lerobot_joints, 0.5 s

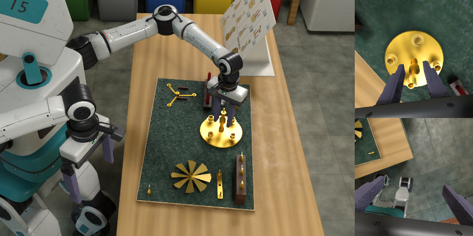R joints 153 32 -122 89 -40 99 -134, 398 -187 1197, 0 0 -100, 0 -100 0, 128. L joints 107 55 -108 79 -79 88 -72, 521 384 939, 0 0 -100, -100 8 0, 40. Torso joints 330. Base. Camera 888 -716 2137, -31 62 -72, 88 47 2
{"right_j1.pos": 152.7, "right_j2.pos": 31.8, "right_j3.pos": -122.3, "right_j4.pos": 89.0, "right_j5.pos": -40.2, "right_j6.pos": 99.3, "right_j7.pos": -134.0, "right_grip.pos": 100, "left_j1.pos": 107.1, "left_j2.pos": 54.8, "left_j3.pos": -108.2, "left_j4.pos": 79.4, "left_j5.pos": -79.4, "left_j6.pos": 87.8, "left_j7.pos": -71.5, "left_grip.pos": 31, "t1.pos": 330.0, "forward.pos": 0.0, "left.pos": 0.0, "turn_left.pos": 0.0}

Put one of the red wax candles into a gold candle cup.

{"right_j1.pos": 152.7, "right_j2.pos": 31.8, "right_j3.pos": -122.3, "right_j4.pos": 89.1, "right_j5.pos": -40.2, "right_j6.pos": 99.3, "right_j7.pos": -133.9, "right_grip.pos": 100, "left_j1.pos": 114.3, "left_j2.pos": 54.0, "left_j3.pos": -107.4, "left_j4.pos": 77.4, "left_j5.pos": -76.5, "left_j6.pos": 95.1, "left_j7.pos": -71.0, "left_grip.pos": 20, "t1.pos": 330.1, "forward.pos": -0.1, "left.pos": 0.0, "turn_left.pos": 0.0}
